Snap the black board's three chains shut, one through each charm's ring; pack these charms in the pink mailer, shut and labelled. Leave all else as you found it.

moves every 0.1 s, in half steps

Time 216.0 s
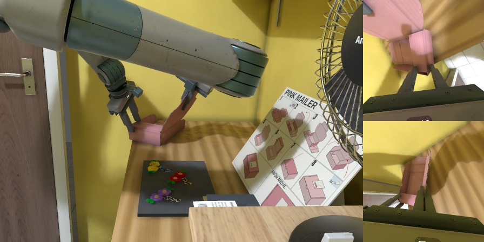C518 R504575514475580554582548468002e527521392 L459595514520583552470556423044e380486494

L474498505509504496500e469522521
L465498507510512495500e455518529
L469498505510524495500e441522535
L481498500508540495500e429524539
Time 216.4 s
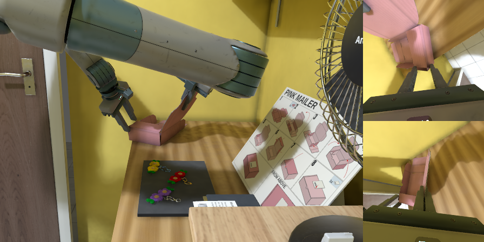C518 R504575514475580555582548468002e527522392 L454595515527579555465561429044e373489498

L493498496505554496500e422516539
Re497506505 L500498496504562498500e416520538
L506496494504566498500e415516535
L506498494501566498500e416524533
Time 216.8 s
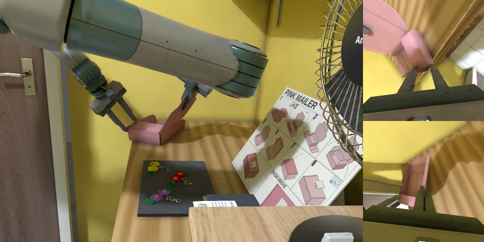C518 R504575514475580555582548468002e527522392 L454595514545578543443563447044e360492504

L507498492501566498500e418526527
L506498494500566496500e428526522
L506498494501564494500e433524518
L505504496503546490500e446534512
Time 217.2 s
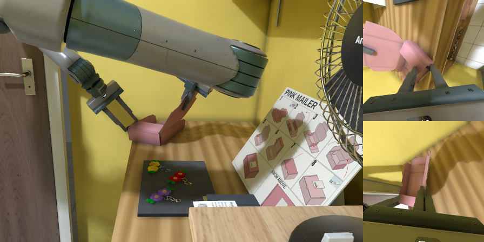C518 R504575514475580554582548468002e527522392 L456595513559577524429564471044e347495509

L504510500505524489500
L505516503506508487500
L504518505504502486500
L502514504
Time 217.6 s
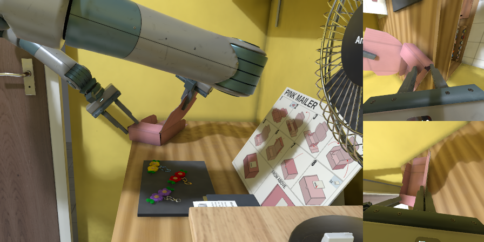C518 R504575514475580555582548468002e527521392 L456598514566572522431569478044e341503509

hold
hold
hold
hold
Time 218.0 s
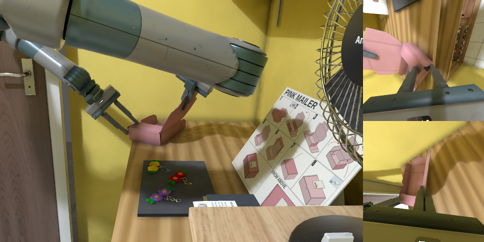C518 R504575514475580555582548468002e527521392 L457598514567571522432570478044e339506509

L499498495503504488500e469546497
L498494492506508478500e436584494
L495490490509512470500e415612486
L492486493509512470500e415612479
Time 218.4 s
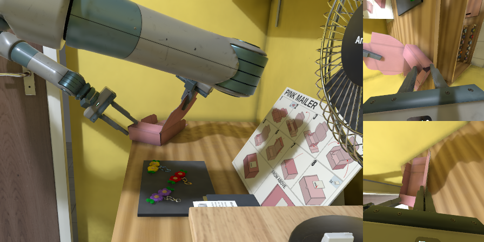C518 R504575514475580555582548468002e527521392 L456597513575562520440578483044e331516509

L494492499506508478500e440586480
L497500505506506487500e467554485
L501506510
L504508509e501518494
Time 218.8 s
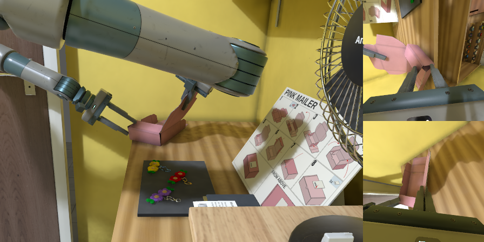C518 R504575514475580555582548468002e527521392 L456598514580556519445583488044e323527506

L503506507499502497500e505512496
Le504508498
hold
L500498500500500500500
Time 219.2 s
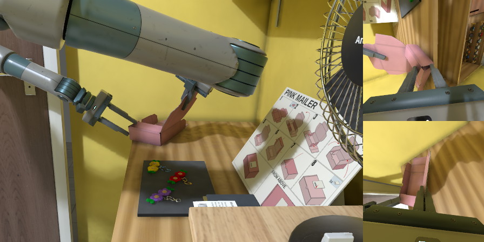C518 R504575514475580555582548468002e527521392 L456598514581556518446583488044e323528506

hold
L501498498
L502496497499490506500e511506497
R499504497 L500494493494476517500e530506497
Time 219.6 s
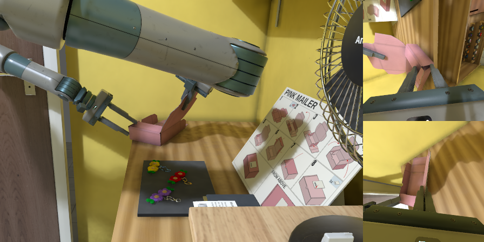C518 R504575514475580555582548468002e527521392 L456598514579558520444582486044e323528506

L499490490489460526500
L498488492488448528500
L495488497488440523500
L493488500489436519500e582500489
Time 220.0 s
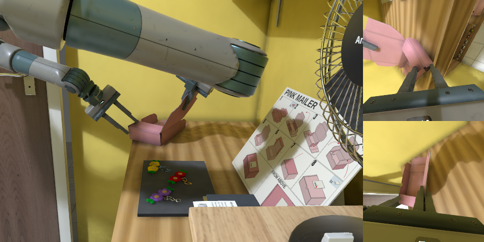C518 R504575514475580555582548468002e527521391 L456597514561570536440571463044e332529505

L493488503492434514500e588504483
L495488504494432510500e592504479
L496490502497430505500
L495492501498428499500
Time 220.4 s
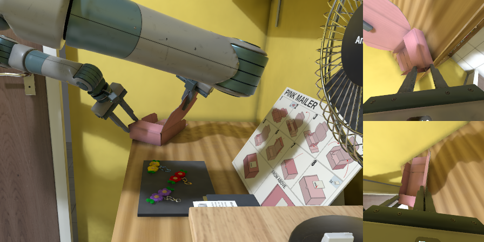C518 R504575514475580555582548468002e527521391 L456595514540575553456566440044e346530502

L491494499498426487500
L486496501495424469500e550526472
L480500497491424453500e528502489
L478502498484424441500e514478504
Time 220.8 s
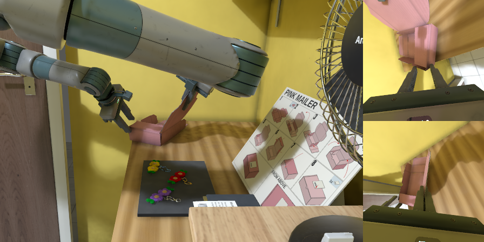C518 R504575514475580555581548468002e527521391 L454595514528572563491568427044e355534497

L480506495474428442500e508470510
L483508494465434450500e499486506
L486512496455448470500
L491514499447468496500
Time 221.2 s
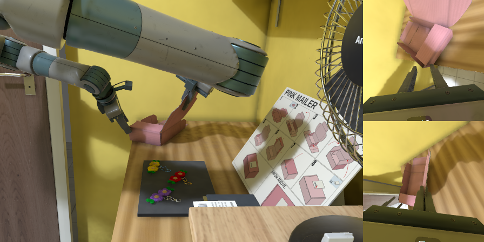C518 R504575514475580555582548468002e527521391 L452597513525576560538550422044e355531499

L496514502441486513500
L499512502437496523500
L503512499439500524500
L505510496444500522500
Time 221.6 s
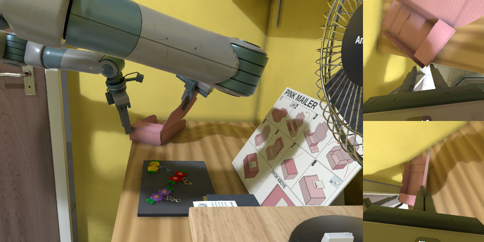C518 R504575514475580555582548468002e527521391 L451600514511596528540521411044e358528499

L512508491457500516500
L521504489
L524500491
L521498501504500498500
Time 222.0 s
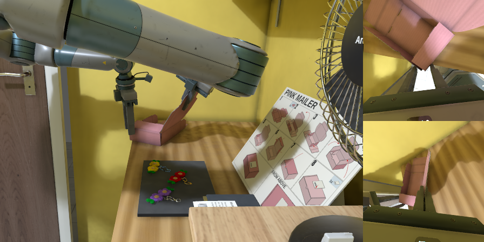C518 R504575514475580555582548468002e527521391 L455601513505599513539510408044e366526496

L513498506507500497500
hold
hold
hold
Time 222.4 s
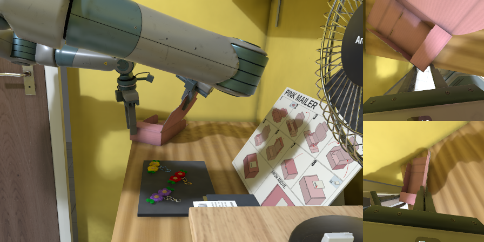C518 R504575514475580555582548468002e527521391 L456601513506599516539512409044e367526495

L499498502501500498500
hold
hold
L500496504498520503510
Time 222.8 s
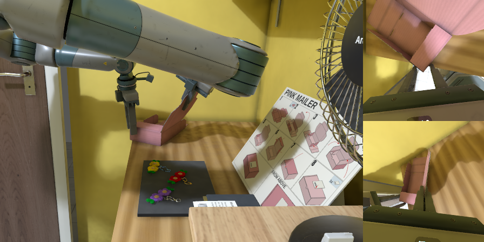C518 R504575514475580555581548468002e527521391 L456601514506599516539512409044e367526495

L501492510496536507500
L502492513496534507500
L502492513500520504500
L499494509512506496500
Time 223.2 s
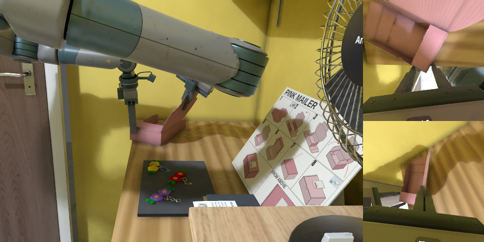C518 R504575514475580555581548468002e527521391 L457600516505599513522512403054e369524495

L498494503525500490500
L496494502534498486500
L496494500538496483500
L496494500538496483500
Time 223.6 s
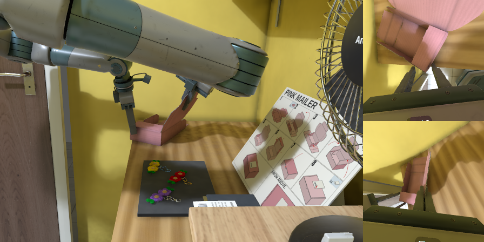C518 R504575514475580555581548468002e527521391 L457599516513594532524528407055e364524497

L497494498539496482500
L498494499539498482500
L497494498539498482500
L498494499536498482500
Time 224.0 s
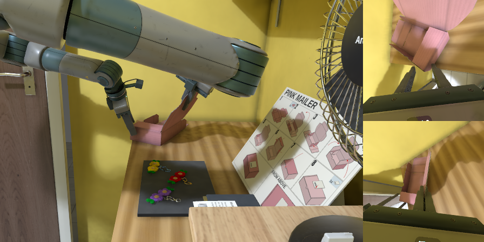C518 R504575514475579555581548468002e527521391 L456598516521583552529546416055e360527498

L498492499535500484500
L502492501530510497500
L504492500522522514500
L508490502518532525500
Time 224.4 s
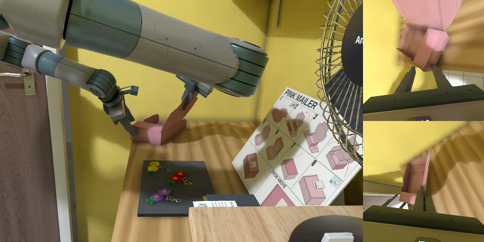C518 R504575514475580555581548467002e527521391 L457597516526573563523559422054e360529498

L510492503513536529500
L510492503507536530500
L510494503500532531500
L509496505497530531500
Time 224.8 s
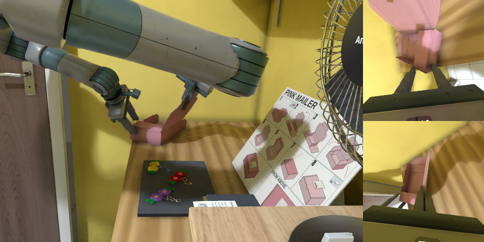C518 R504575514475580555581548467002e527521391 L459597516525576561496563423054e363522499

L510496503496530530500
L510496503495532527500
L510498503494530525500
L505498503497522517500
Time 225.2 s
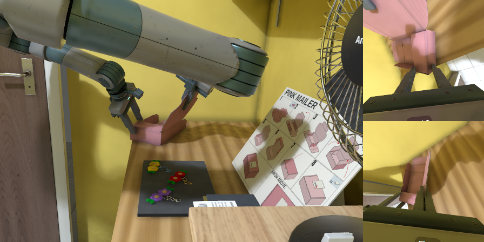C518 R504575514476580555581548467002e527521391 L460596517522581554473558424055e366516499

hold
hold
hold
L499496502500500500500
hold
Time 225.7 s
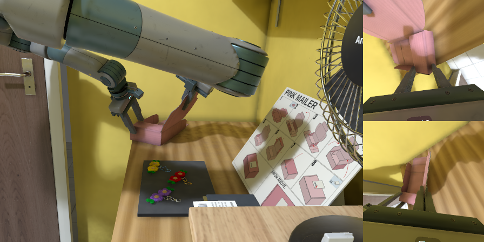C518 R504575514475580555581548467002e527521391 L461596517522582553468557424055e366515499

hold
hold
L500500500495510509500
L502504501489520519500
L503506499483530525500
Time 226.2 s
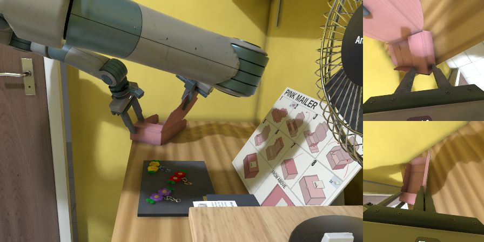C518 R504575514475580555581548467002e527521391 L461597517521584550463554424055e367514499

L504508498479532527500
L505508496476534528500
L505510496476536528500
L504512493474540527500
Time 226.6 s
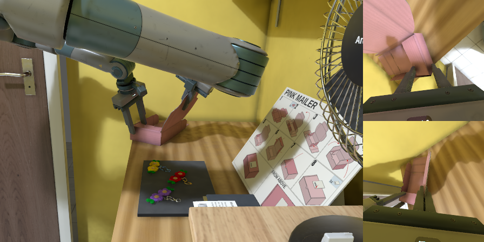C518 R504575514476580555581548467002e527521391 L462599516514593534441536428055e371511498

L502512492475540522500
L501510494482528515500
L499506497489516507500
L500502500496506502500
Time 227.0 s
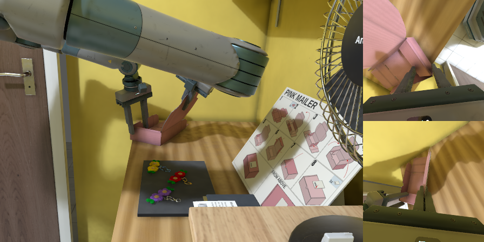C518 R504575514475580555581548467002e527521391 L462600515509597522426521436054e374512496

L500500500
hold
hold
L500506500490504505500
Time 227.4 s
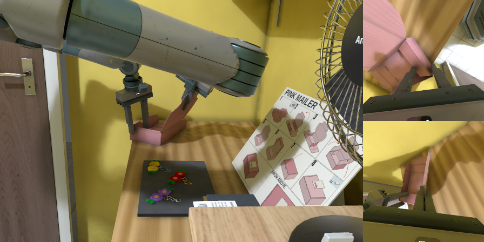C518 R504575514476580555581548467002e527521391 L463600515508598520425520437055e375512495

L500514500478508510500
R497504498 L499518497468510514500
L499520497468512514500
L499516497478508510500
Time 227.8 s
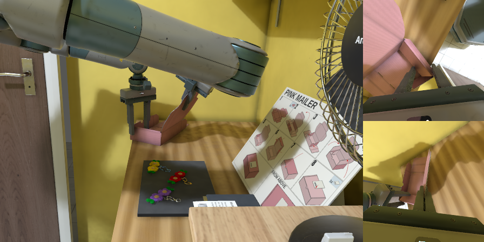C518 R504575514476580555581548467002e527521391 L463603515500600503421502439055e381514490

L499510497489506503500
hold
hold
hold
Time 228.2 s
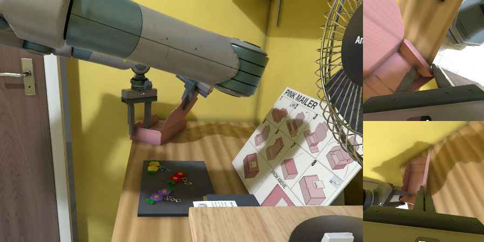C518 R504575514476580555581548467002e527521391 L463604515500600500420500440055e384516488

L495500497500494500497
L493502496500486500508
L492502493501482498497
L491502492501480498500
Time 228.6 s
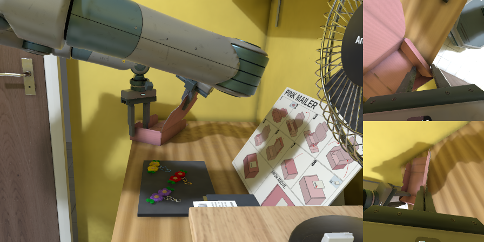C518 R504575514475579555581548468002e527521391 L462604514500600500425500434050e383516488

L491500492501480498497
L491500492500478500500
L491500492500474500497
L492500490500468500500
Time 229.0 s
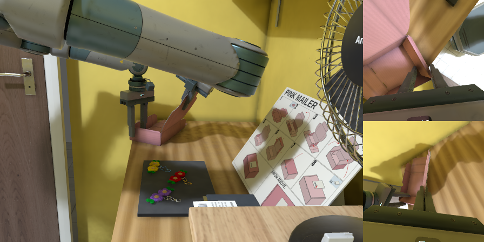C518 R504575514475579555582548468002e527521391 L461604513500600501435500424044e381516490

L491498492498464499497
L491498492498462499500
L489498491500462500497
L489500491500464500500
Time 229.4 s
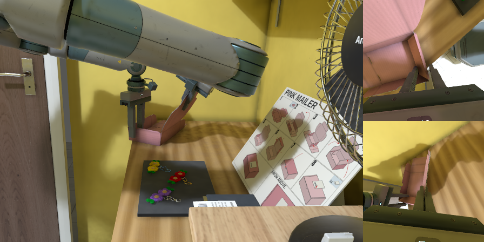C518 R504575514474580555582548468002e527521391 L460604512500600500453500412039e380516491

L491500495500474500497
L495498497
L497498498500496500497
hold
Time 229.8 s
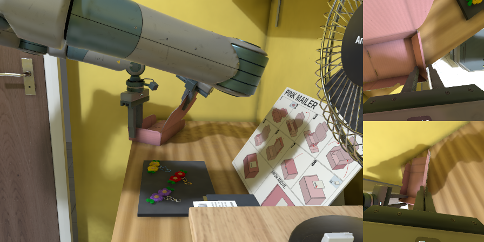C518 R504575514474580555582548468002e527521392 L460605512500600500460500408033e379516492

L497498498500500500497
hold
L497498498500500500497
hold
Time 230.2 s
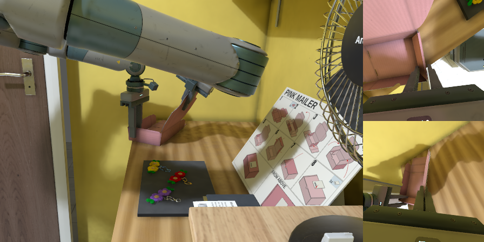C518 R504575513474580554582548468002e527521392 L460605512500600501460500408028e379516492

L497498498500500500497
hold
L498498499500500500497
hold
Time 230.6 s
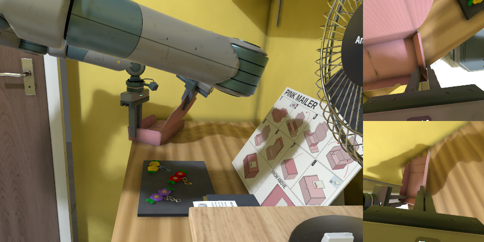C518 R504575513474580554582548468002e527521392 L460605512500600501461501408022e379516492

L497498498500500500497
hold
L497498498498500499497
hold
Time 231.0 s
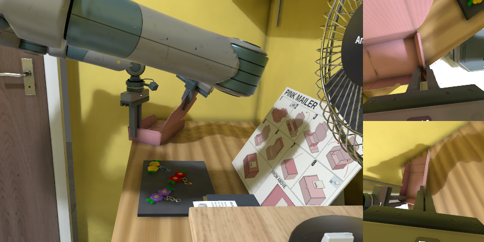C518 R504575513474580554582548468002e527521392 L459605512500600500461500408017e379516492

L498498499500500500494
L498496496
L498496496500502500496
hold
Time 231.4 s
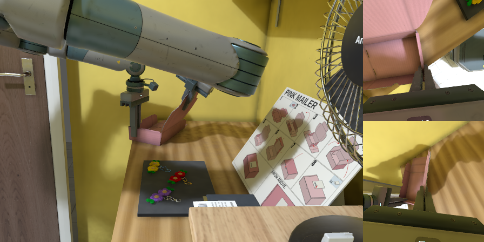C518 R504575514475580555582548467002e527521391 L459605511500600500460500408007e379516492

L497498498500500500497
hold
hold
L498498499500502500504
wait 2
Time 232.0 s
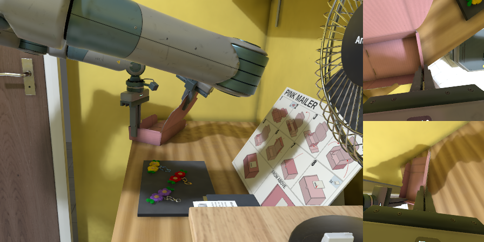C518 R504575514475580555582548467002e527521391 L459605511499600500461500408006e379516492

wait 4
L497500498
L497508498500500500500
L497518498
L497524498500498500500
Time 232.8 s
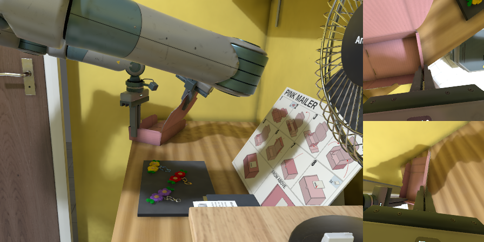C518 R504575513475580555582548467002e527521391 L459605511500600500461500408006e379516492

L497528498
L497532498
L496536500
L497534498500500500504
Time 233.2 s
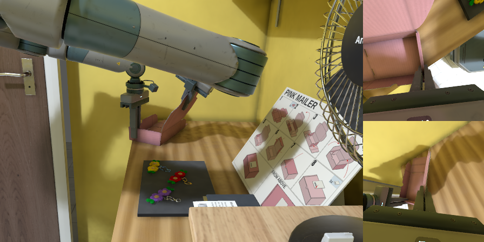C518 R504575513475580555582548468002e527521392 L460606512500600500462500408007e380517491

L496526500
L494516499
L494510499
L494508499
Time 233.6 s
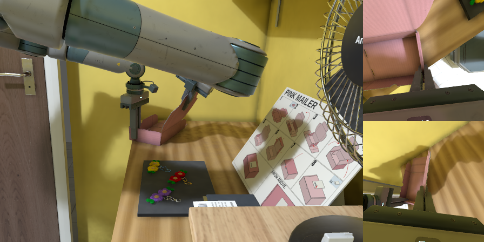C518 R504575514475580555581548467002e527521392 L460607511500600500462501408006e379518491

hold
hold
L497496498500500500516
L497480498
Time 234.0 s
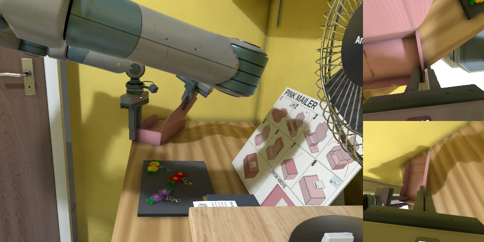C518 R504575514475580555581548468002e527521391 L459607511500600500462500408022e379518491

L497440501
L496408502
L502422513
L506460525
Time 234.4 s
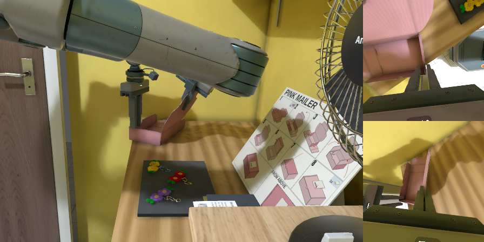C518 R504575514475580555582548468002e527521391 L460595513500600501462501408022e377511494

L507498523
L503514514
L501520503
L498520499
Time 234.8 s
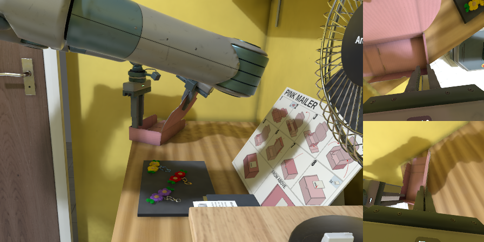C518 R504575514474580555582548468002e527521391 L461596515500600500462500408022e380511492

L497518498
L497512498
L497488498
L497464498
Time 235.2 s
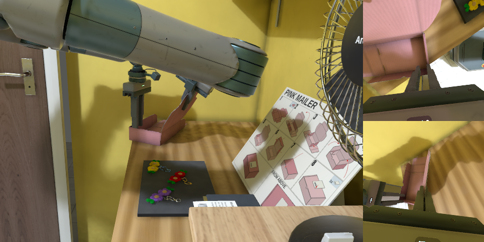C518 R504575514474579555581548468002e527521391 L461596515500600500462500408022e381512492

L497458498
hold
hold
hold
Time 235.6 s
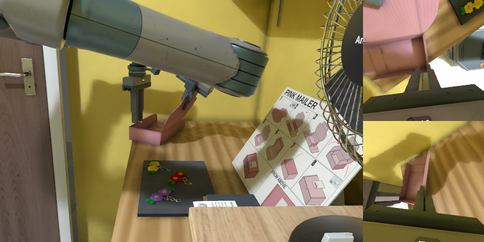C518 R504575514475580555582548468002e527521391 L461591515500600500462500408022e379509493

hold
R493504500 L521464477509500489478
R486504503 L544428454519500476500
L568404431531500465500
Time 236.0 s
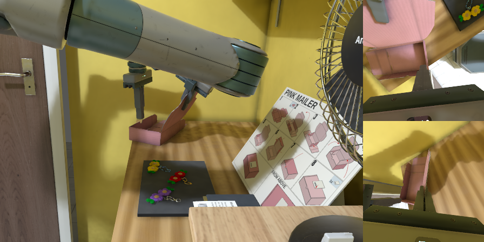C518 R503575514474580555582548468002e527521392 L466585511508599507462510408000e377506495

L580406418536500461500
R493504500 L591422408539500458500
L595440406540500457500
L591462408537500459500
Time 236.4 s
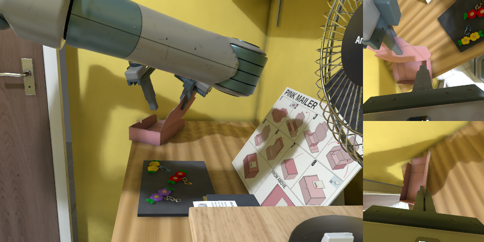C518 R503575514475580555582548468002e527521392 L481572496530591530468539414000e377497496

L582478414533500461500
L567494428526500469500
L551506442519502476500
L540518461515500483500
